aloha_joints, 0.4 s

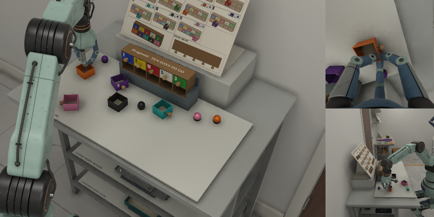R joints -36 27 72 -9 70 2, 481 327 840, 1 0 -100, 80 60 1, 2, tips 0 -9 146, 8 5 146, -7 5 146. Torso joints 60. Base. Camera -250 -589 1732, 57 43 -70, 63 -78 3
[-0.634, 0.465, 1.255, -0.151, 1.224, 0.027, 0.01, 0.000, -0.009, 0.146, 0.008, 0.005, 0.146, -0.007, 0.005, 0.146, 0.060, 0.000, 0.000, 0.000]

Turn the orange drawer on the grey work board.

[-0.634, 0.465, 1.255, -0.151, 1.224, 0.030, 0.24, 0.000, -0.029, 0.146, 0.023, 0.013, 0.146, -0.023, 0.013, 0.146, 0.060, 0.000, 0.000, 0.000]
